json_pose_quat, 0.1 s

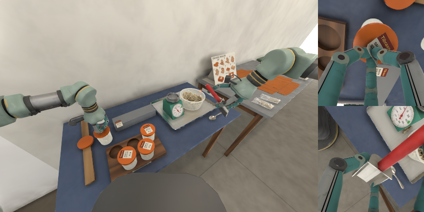R 504 -290 1047, 18 43 -88, 86 -50 -7, 89, tips 0 -11 147, 68 41 144, -54 42 145. L 473 315 896, 1 4 -100, 31 95 4, 0, tips 0 10 145, 6 -2 144, -5 -2 145. Base. Head 0 40. Camera 110 0 1368, 76 0 -65, 0 -100 0
{"right": {"position": [0.504, -0.290, 1.047], "rotation": [0.148, -0.846, -0.476, -0.189], "gripper": 0.089, "thumb": [0.000, -0.011, 0.147], "index": [0.068, 0.041, 0.144], "middle": [-0.054, 0.042, 0.145]}, "left": {"position": [0.473, 0.315, 0.896], "rotation": [0.003, 0.157, 0.987, 0.020], "gripper": 0.000, "thumb": [0.000, 0.010, 0.145], "index": [0.006, -0.002, 0.144], "middle": [-0.005, -0.002, 0.145]}, "base": [0.000, 0.000, 0.000], "head": [0.000, 0.699]}

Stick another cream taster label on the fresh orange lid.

{"right": {"gripper": 0.074, "thumb": [0.000, 0.012, 0.133], "index": [0.066, 0.031, 0.146], "middle": [-0.048, 0.021, 0.147]}, "left": {"position": [0.474, 0.315, 0.893], "rotation": [-0.020, 0.156, 0.977, -0.142], "thumb": [0.000, -0.001, 0.139], "index": [-0.008, 0.005, 0.135], "middle": [0.010, 0.006, 0.135]}, "head": [0.001, 0.699]}
